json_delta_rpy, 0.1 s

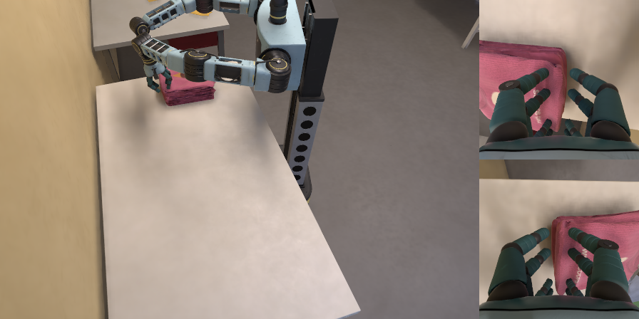R 576 -132 93, -15 -4 -99, -95 -28 16, 27, tips 19 -22 131, 19 21 131, -19 22 131, -19 -22 132. L 542 -14 93, -15 -4 -99, 95 28 -16, 29, tips 19 23 131, 19 -23 131, -19 -22 131, -19 23 131. Base. Camera 211 1177 1057, -1 -62 -78, -100 2 0

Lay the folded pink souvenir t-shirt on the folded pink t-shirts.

{"right": {"position": {"x": 1.4, "y": 0.3, "z": 0.1}, "rotation": {"roll": 0.4, "pitch": -0.4, "yaw": 0.0}, "grip": 0.28}, "left": {"position": {"x": 1.3, "y": -0.2, "z": 0.1}, "grip": 0.29}}
